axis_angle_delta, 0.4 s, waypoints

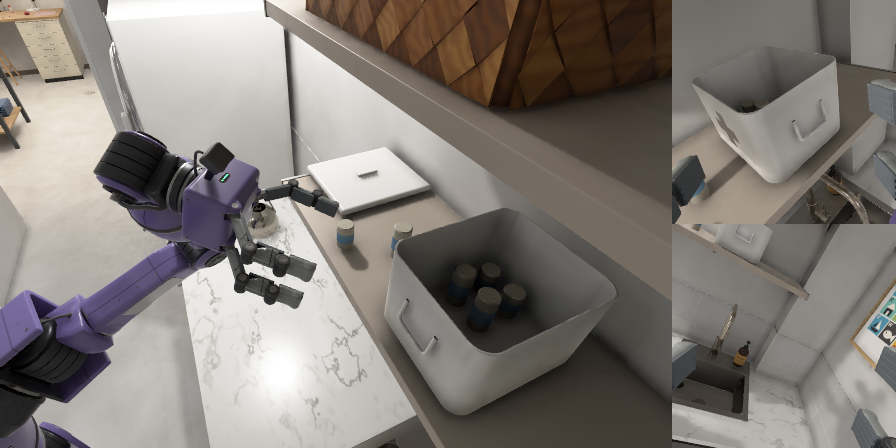R 297 -271 20, 83 55 -8, 55 -79 28, 128. L 608 321 164, 95 12 -30, 12 -99 -1, 128. Camera 733 18 476, -26 72 -65, 94 35 1

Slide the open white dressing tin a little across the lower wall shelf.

right position: 0.0 0.0 0.0; rotation: 0.25 -0.09 0.96 0.1
left position: 6.8 0.3 3.6; rotation: -0.06 0.14 0.99 16.4
